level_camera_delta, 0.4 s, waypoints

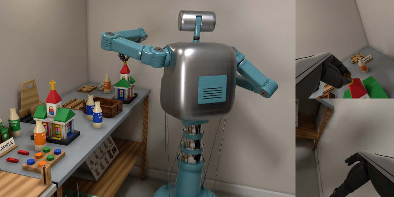R 543 664 2005, 3 100 -9, -37 9 93, 96, tips 15 -12 123, 21 106 124, 4 106 125. L -140 375 2004, -3 97 23, 98 8 -20, 2, tips 16 -37 124, 21 -53 126, 4 -55 125. Base. Camera 664, 1 31 95, 100 -4 0

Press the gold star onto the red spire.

R500500500500500500500 L501503500500500500498t502489496i499508497m501504498 B500500500
